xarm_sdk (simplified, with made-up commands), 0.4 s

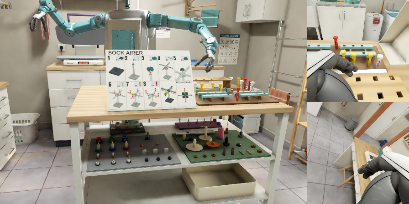R 389 -551 1241, 0 0 -100, 100 0 0, 96, tips 15 -12 123, 21 106 124, 4 106 125. L 275 644 1028, 42 -53 -74, -69 -71 12, 96, tips 15 12 123, 21 -106 124, 4 -106 125. Base. Camera 1774 891 1208, -90 -34 -27, -36 93 2
right.set_servo_cartesian([388.6, -551.3, 1240.7, 179.8, -0.1, 90.0])
right.set_gripper_position(850)
right.move_thumb(15.0, -12.0, 123.1)
right.move_index(21.2, 105.6, 124.3)
right.move_middle(4.0, 106.3, 125.3)
left.set_servo_cartesian([275.0, 644.3, 1028.3, 170.6, -41.7, -38.0])
left.set_gripper_position(850)
left.move_thumb(15.2, 12.0, 123.1)
left.move_index(21.2, -105.7, 124.2)
left.move_middle(4.1, -106.2, 125.3)
base.move(0.0, 0.0, 0.0)

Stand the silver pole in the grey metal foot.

right.set_servo_cartesian([389.1, -551.5, 1240.5, 180.0, 0.0, 90.0])
left.set_servo_cartesian([275.4, 644.1, 1028.4, 170.6, -41.7, -38.0])
base.move(-34.4, 92.0, -6.1)
